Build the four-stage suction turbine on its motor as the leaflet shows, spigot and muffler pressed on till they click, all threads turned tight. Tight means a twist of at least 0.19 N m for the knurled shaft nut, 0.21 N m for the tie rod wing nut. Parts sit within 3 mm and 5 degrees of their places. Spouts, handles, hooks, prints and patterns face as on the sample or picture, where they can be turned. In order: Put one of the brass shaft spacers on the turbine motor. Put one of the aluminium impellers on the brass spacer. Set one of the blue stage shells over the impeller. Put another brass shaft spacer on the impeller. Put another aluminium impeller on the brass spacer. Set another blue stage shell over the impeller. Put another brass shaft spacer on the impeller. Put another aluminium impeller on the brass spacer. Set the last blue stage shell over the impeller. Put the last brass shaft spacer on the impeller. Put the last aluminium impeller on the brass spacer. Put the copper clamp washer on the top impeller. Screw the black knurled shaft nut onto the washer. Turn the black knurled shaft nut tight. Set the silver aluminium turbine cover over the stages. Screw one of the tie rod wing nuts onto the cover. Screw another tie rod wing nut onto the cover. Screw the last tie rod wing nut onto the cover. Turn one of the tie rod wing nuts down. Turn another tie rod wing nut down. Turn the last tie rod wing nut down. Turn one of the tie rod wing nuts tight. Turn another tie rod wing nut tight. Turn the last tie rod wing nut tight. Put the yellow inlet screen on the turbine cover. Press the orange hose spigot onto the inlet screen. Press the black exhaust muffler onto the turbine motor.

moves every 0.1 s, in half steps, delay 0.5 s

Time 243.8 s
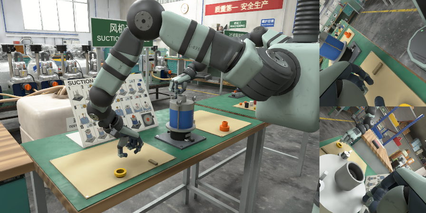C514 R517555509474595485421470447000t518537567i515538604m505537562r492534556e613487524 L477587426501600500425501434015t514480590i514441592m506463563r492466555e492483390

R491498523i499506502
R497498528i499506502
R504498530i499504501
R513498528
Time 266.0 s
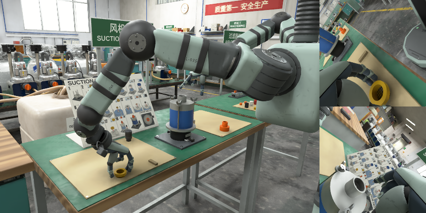C514 R534545504469595500405469499060t513489603i513588604m505537562r492534556e633472521 L470598419501600500425501434048t513491604i520430605m505430605r492466555e488495387

R504500499501466489500t500512500i500494499
R504500499503466487500t500511500i500493500
R503500497503466487500t500510500i500490500
R504500499504464489500t500508500i500489500
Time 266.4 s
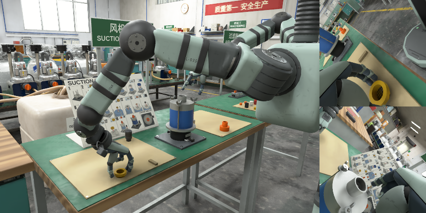C514 R534545504472596499404472492042t513503604i513578607m505537562r492534556e633472521 L470598419501600500425501434048t513491604i520430605m505430605r492466555e488495387

R504498499505464491500t500507500i500488500
R504498499507466489500t500502500i500490500
R505500496507466489500t500503500i500495500
R505500496507464489500t500501500i500499500
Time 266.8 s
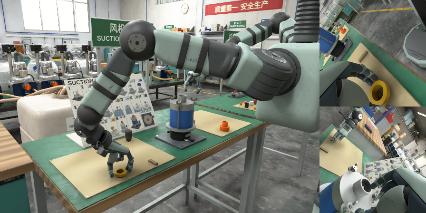C514 R535546504481598495407480469025t513515605i513570605m505537562r492534556e632473521 L470598419501600500425501434048t513491604i520430605m505430605r492466555e488495387

R504500499508464491500t501507498i501494498m500500499r500500499
R504500499506470492500t500501500i500499500m500499500
R506500498506474495500t500503499i500496499
R509500498505482496500t501509498i501491498m500500498r500501498
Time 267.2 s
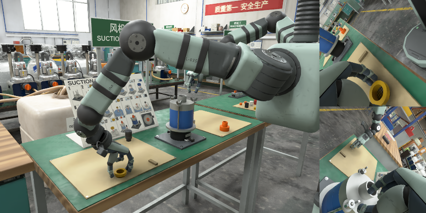C514 R536546503490599495417489446012t513522605i513557605m505537562r492534556e627472520 L470598419501600500425501434048t513491604i520430605m505430605r492466555e488495387

R507500499503488497500t499499500i499501500m500501500r500500501
Rt500503500i500498500r500500501
Rt499494502i499506502m500500502
Rt500496501
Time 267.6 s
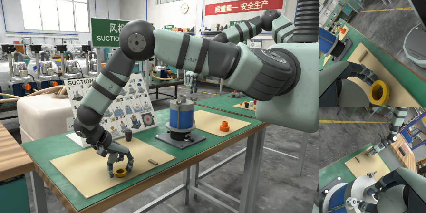C514 R536546503497600498431497427007t513526604i513554605m505536562r492534555e620470517 L469598419501600500425501434048t513491604i520430605m505430605r492466555e488495387

R504498499
hold
hold
hold
